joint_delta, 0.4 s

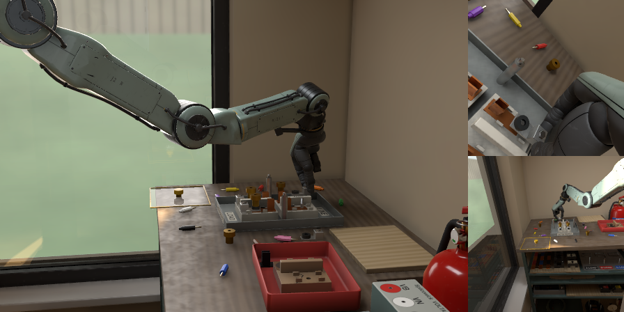R joints -17 50 52 22 -84 -72, 758 270 70, 16 -19 -97, 8 98 -18, 7, tips 20 39 149, 21 75 151, 8 54 76, -13 52 67. Torso joints 640. Base. Camera 219 -1144 500, 22 95 -22, 97 -23 0

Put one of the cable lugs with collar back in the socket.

R478551394433520538493t501516496i503482494m500499500r500500501 B500500500
